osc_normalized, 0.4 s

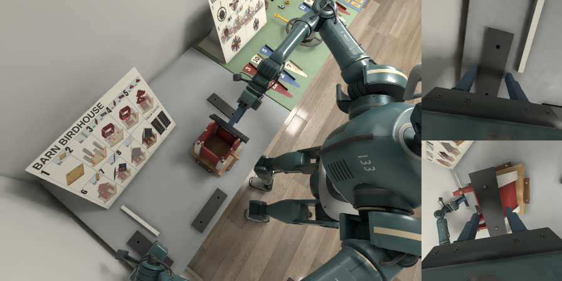R 436 -87 159, 29 65 -70, -30 -64 -71, 58. L 613 412 20, 19 -8 -98, -41 -91 0, 63. Base. Camera 512 286 819, -1 -38 -92, -97 -22 10

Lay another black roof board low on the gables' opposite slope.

[0.000, 0.000, 0.000, 0.000, 0.000, 0.000, -0.05, 0.002, 0.002, -0.008, 0.000, 0.000, 0.000, 0.59, 0.000, 0.000, 0.000]
